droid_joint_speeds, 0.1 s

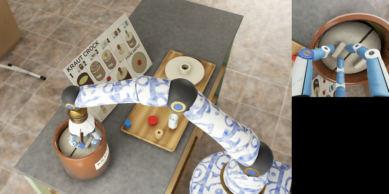R joints -5 43 14 66 -9 73 14, 617 130 1034, -1 1 -100, 100 8 -1, 30, tips 0 -23 147, 20 12 147, -20 12 147. Torso joints 570. Base. Camera 154 560 2068, 27 -54 -80, -90 -43 -2

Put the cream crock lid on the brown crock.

[0.01, -0.08, 0.01, -0.18, 0.02, 0.26, -0.04, 0.79, 0.000, 0.000, 0.000, 0.000, 0.000, 0.000, 0.000, 0.000, 0.000, 0.000, 0.000, 0.000, 0.00]
